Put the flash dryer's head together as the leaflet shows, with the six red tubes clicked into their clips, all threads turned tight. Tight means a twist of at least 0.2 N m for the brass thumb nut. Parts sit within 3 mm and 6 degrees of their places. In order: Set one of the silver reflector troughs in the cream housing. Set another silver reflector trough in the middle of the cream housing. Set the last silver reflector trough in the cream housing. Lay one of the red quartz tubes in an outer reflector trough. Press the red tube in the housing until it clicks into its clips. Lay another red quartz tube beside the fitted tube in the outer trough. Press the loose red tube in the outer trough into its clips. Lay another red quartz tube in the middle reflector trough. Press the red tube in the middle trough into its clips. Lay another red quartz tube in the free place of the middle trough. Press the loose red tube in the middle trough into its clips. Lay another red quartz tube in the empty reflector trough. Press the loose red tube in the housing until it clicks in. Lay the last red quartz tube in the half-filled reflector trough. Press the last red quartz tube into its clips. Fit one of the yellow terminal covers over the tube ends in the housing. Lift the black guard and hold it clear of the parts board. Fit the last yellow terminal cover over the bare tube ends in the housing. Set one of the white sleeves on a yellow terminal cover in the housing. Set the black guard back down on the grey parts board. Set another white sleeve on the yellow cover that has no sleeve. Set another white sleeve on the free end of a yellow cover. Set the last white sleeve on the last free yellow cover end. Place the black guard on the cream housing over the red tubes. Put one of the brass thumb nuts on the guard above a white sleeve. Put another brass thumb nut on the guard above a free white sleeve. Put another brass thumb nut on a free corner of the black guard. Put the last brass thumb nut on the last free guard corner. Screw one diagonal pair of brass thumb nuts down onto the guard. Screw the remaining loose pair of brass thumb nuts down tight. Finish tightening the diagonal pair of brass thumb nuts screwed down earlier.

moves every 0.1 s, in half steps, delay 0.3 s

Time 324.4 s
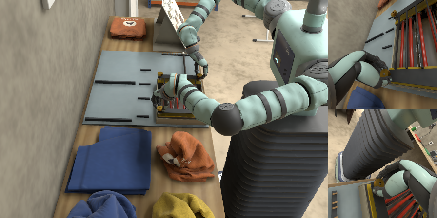C542 R550714554500600500558500419017t512523604i520552605m505554605e577632615 L504714494501600499559499419017t514474604i520446605m505444605e549651411

R501498499500578503500t501499500i501501500m500500499e529474510 L500496500503580500500t499501500i500499500
R501498499499540501500t501498500i500502500m500501499 L503496500t498501500i500499500m500498500
R501498499499480501500t501498500i500502500m499501499 L503496500501484501500t498502500i500498500m500497500
R504498498500440500500t501497500i500502500m499501500 L501498499500442500500m500497500
R503496497500424500500t500498500i500502500m500501500 L500498497500424500500t498501499m500499500
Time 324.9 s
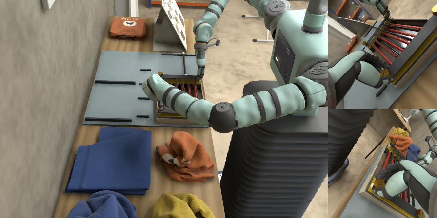C542 R550714554500600501479501402020t511522604i521553605m505556606e590628622 L504714494500600500481500402019t517476605i521444606m505444605e548658422

R503496497500412500500t500499500m500501500 L501498499500412500500m500501500
R501496499500406500500i500503500m501502500 L504496498501408499500i500498500m500501500
R500496500500406500500e431508457 L506496500501408499500t499501500e495476487
R501498499501406501500 L503496500501408501500e499512501
R500498500503402500500i499501500 L499496499501402501500t499501500m500499500
